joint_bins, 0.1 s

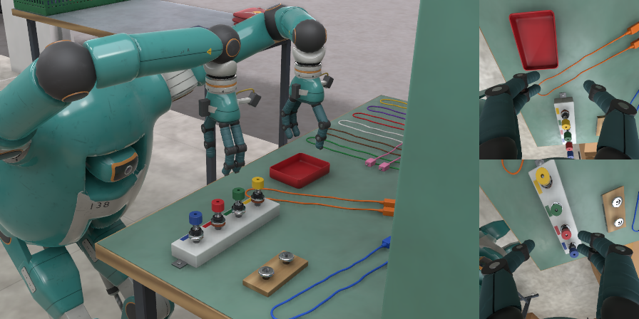R joints 153 39 -89 93 124 -86 102, 425 55 175, 0 0 -100, 95 -31 0, 67, tips 0 -48 146, 12 37 147, -12 37 147. L joints 148 101 -100 117 -68 95 36, 431 331 140, 0 0 -100, 99 -16 0, 68, tips 0 48 146, 12 -37 147, -12 -37 147. Torso joints 325. Base. Camera 1192 -771 704, -60 68 -42, 75 66 0

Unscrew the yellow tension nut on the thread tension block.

127 114 124 116 128 132 165 113 128 130 128 128 125 128 128 125 128 125 130 125 129 125 125 137 114 128 126 128 128 131 128 128 131 128 129 128 128 128
